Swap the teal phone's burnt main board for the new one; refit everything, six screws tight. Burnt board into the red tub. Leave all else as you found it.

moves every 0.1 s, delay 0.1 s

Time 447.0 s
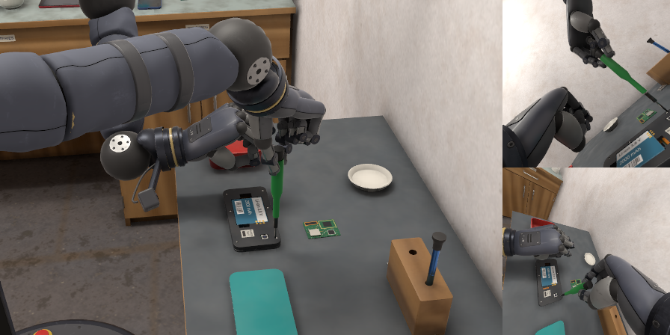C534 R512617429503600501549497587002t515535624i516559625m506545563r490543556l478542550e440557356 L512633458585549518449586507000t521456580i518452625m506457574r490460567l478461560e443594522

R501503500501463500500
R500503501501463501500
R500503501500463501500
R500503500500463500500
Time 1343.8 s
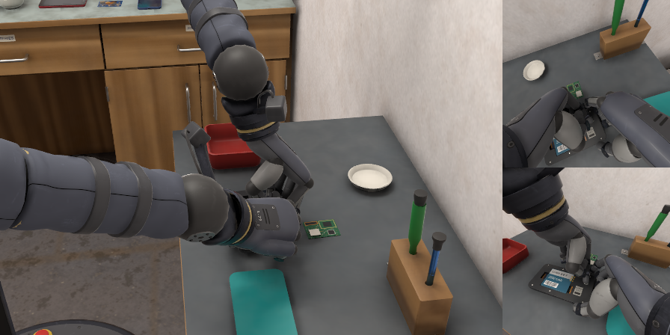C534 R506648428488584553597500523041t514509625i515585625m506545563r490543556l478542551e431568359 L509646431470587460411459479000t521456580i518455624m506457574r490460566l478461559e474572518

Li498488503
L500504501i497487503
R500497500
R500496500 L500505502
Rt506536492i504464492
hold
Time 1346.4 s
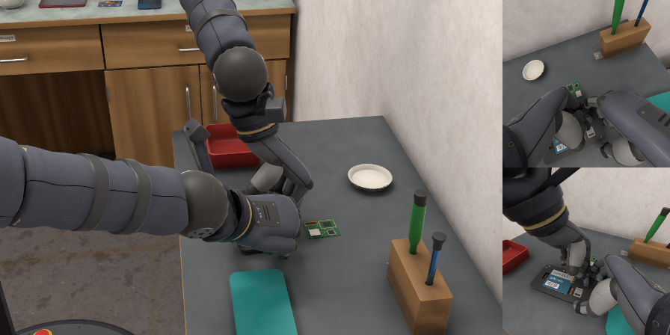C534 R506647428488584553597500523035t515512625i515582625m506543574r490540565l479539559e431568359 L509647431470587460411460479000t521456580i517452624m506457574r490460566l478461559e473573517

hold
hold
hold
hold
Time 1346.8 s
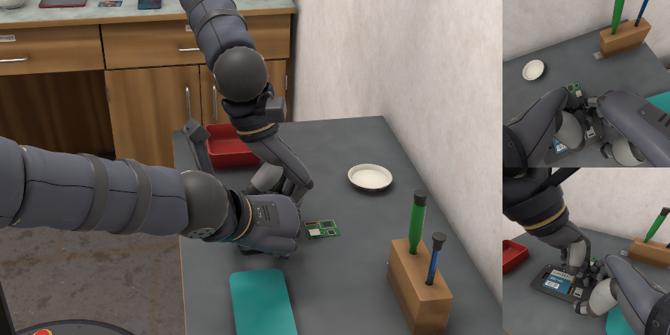C534 R506647428488584553597500523036t515512625i515582625m506544574r490540566l479539560e431568359 L509647431470587460411460479000t521456580i517452624m506457574r490460566l478461559e473573517

Ri501499500
hold
hold
hold
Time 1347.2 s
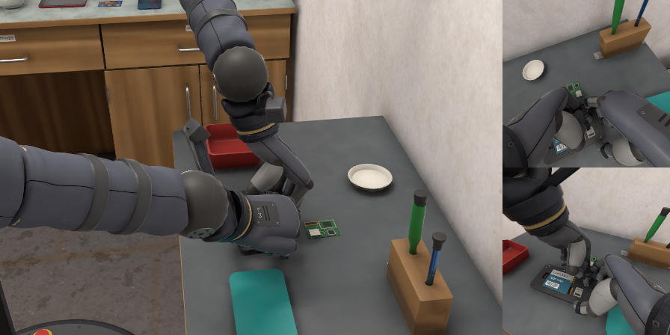C534 R506647428488584553597500523036t515512625i515582625m506544574r490540566l479539560e431568359 L509647431470587460411460479000t521456580i517452624m506457574r490460566l478461559e473573517

Li497486503
hold
hold
Ri500499500
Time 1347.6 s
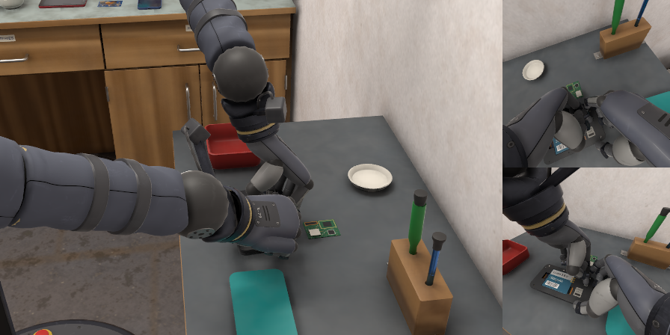C534 R506647428488584553597500523036t515512625i515582625m506544574r490540566l479539560e431568359 L509647431470587460411460479000t521456580i517452624m506457574r490460566l478461559e473573517

hold
hold
hold
hold
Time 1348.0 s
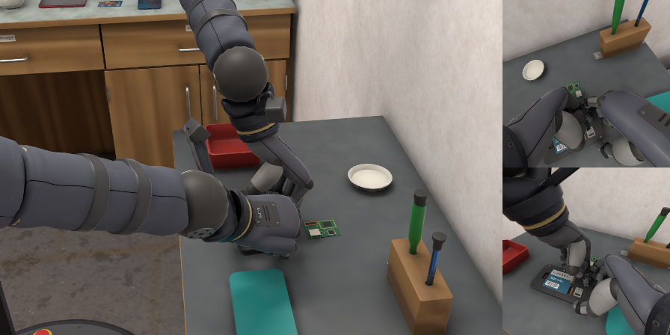C534 R506647428488584553597500523036t515512625i515581625m506544574r490540566l479539560e431568359 L509647431470587460411460479000t521456580i517452624m506457574r490460566l478461559e473573517

R500499500
R500497500
R501495500 L501504501i498485503
R501494500
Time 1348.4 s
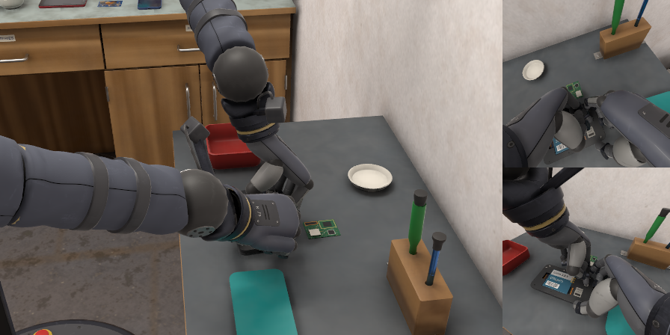C534 R506646428488584553597500523036t515512625i515582625m506544574r490540566l479539560e431567359 L509647431470587460411460479000t521456580i517452624m506457574r490460566l478461559e473573517

R501493500 L501503501
R501492500i501497500 L501502501
hold
R500496501i502495500
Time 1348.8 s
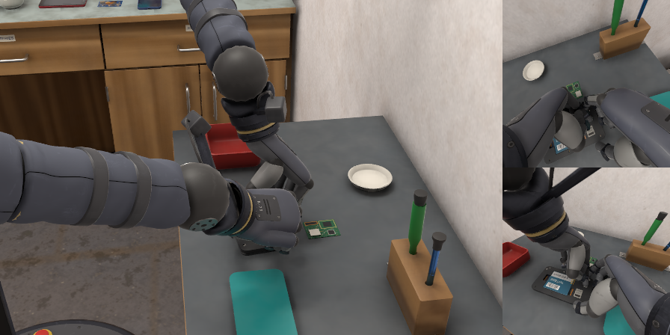C534 R506644428487584553597500523037t515512625i514585625m506544574r490540566l479539560e431566358 L510646430470587460411460479000t521456580i517450625m506457574r490460566l478461559e474573517

Ri502494500 Li497486502
Ri503493500
Rt500504500i502494500
R500495500i502489500 L501502502
R500491499t500504500 L501500502
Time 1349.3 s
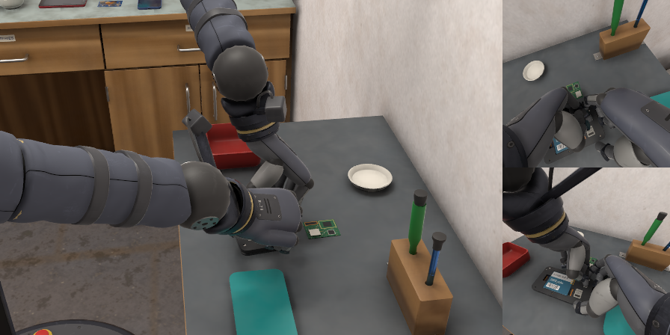C534 R506644428487584553597501523036t515513625i514585625m506544574r490540566l479539560e431566357 L510646430470587460411460479000t521456580i517450625m506457574r490460566l478461559e474572517

R501488497t500503500 L501496502
R501485494t500503500i502490500 L501493503
R502480490t500503500 L501488504
R502478487t500505499i501497499 L500482504i498490501
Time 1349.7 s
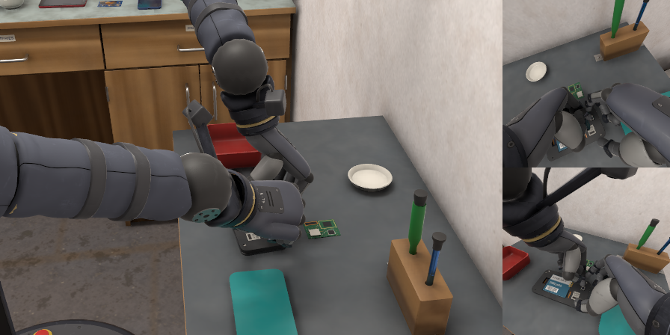C534 R507639426487584553597500523028t515517625i514578626m506544574r490540566l479539560e430564356 L509644431470587461411460479000t521456580i516444627m506457574r490460566l478461559e474572518

R504477485t500515497i501490498m500500498r500501498l500501498 L497481511i500503499
R503479485t500502500i500496500m500500501r499500500l500501500 L495483520i501509498e507496526
R502486492t500507499i501488498m500500498r500500498l500500499 L494485525i501509498e506496530
R501495498t500492502i500504501m500500501r500500501l500500501 L493487524i501505499e504497527
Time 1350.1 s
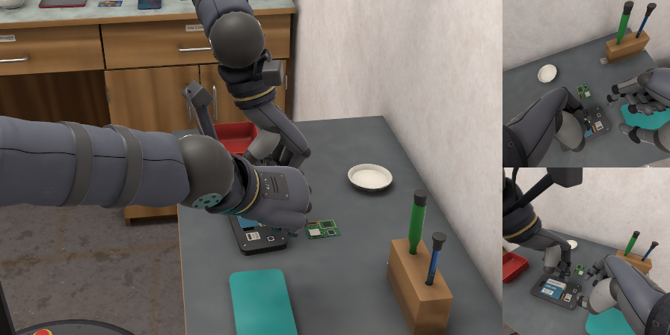C534 R508630420488584553597499523016t515526623i516570625m506543574r490540565l479540559e428558351 L508636437470587461411460478000t521456580i517449625m506457574r490460566l478461559e477571526

Rt500494501r500500501 L496492515
Ri499508501 L499497505
Ri499503500
hold
